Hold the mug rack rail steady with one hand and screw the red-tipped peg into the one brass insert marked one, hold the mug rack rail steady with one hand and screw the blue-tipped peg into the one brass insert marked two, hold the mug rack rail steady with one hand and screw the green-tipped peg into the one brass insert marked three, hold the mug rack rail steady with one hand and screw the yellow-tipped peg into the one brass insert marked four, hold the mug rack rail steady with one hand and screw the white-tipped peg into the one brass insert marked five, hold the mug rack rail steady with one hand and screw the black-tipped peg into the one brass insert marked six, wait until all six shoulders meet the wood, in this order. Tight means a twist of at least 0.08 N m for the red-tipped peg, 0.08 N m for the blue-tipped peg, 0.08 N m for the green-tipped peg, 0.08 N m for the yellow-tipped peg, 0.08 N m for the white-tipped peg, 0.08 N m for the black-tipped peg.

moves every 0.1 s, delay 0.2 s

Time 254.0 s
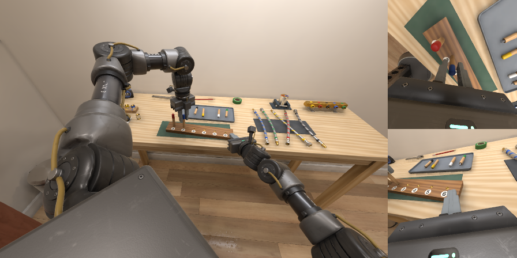C541 R544627384482533593598500519000e573598259 L485618402500600499575501566023e436538371

L500501501500444501500e502497500
L501500501500444501500
L501501500500444501500
L500501500500443500500e500501500
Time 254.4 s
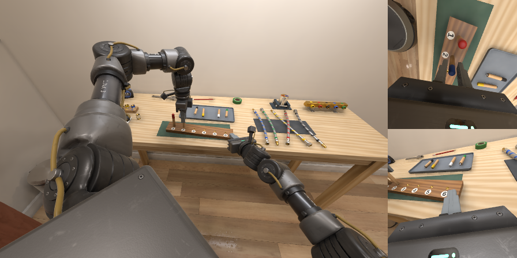C541 R544627384482533593598500519000e573598259 L485618402500600500502501600023e436537371

L500501501500444500500e500495499
L501500501500444500500
L501501501500443501500
L500502500500443501500
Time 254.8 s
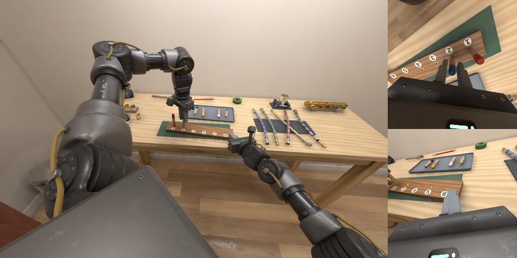C541 R544627384482533593598500519000e573598259 L485618402500600499428500569023e436537371

L500501501500448500493e499502500
L500500501500466500500
L501500501500491500500
L501501500500520500493
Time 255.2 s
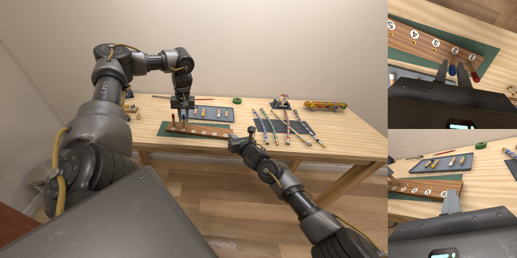C541 R544627384482533593598500519000e573598259 L485618402500600499400500505023e436539371

L500501501500544500500
L500501501500555500500e501494499
L500501501500557500495
L500501501500556500500
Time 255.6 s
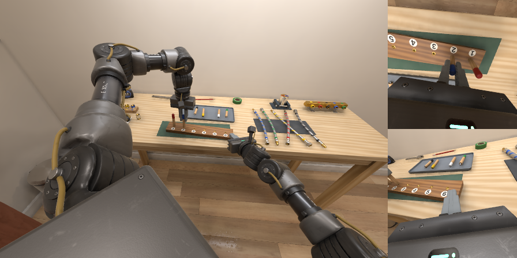C541 R544627384482533593598500519000e573598259 L485618402500600499407500536013e436538371

L500501501499557500500
L501501501499556500500e501495499
L501501501499556499500
L500501501499556499500
